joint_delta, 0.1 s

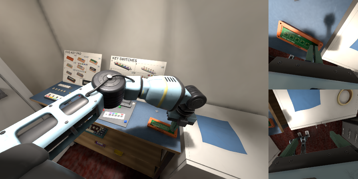R joints -4 114 41 115 -68 89 -141, 414 -378 200, 0 0 -100, 0 -100 0, 110. L joints 121 -8 -105 65 102 -83 79, 500 -85 36, -5 8 -100, 13 -99 -9, 5. Torso joints 412. Base. Camera 194 28 472, 76 25 -60, 32 -95 0

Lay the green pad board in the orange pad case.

R500500500499500500499500 L496507505501500509494496 B500500500
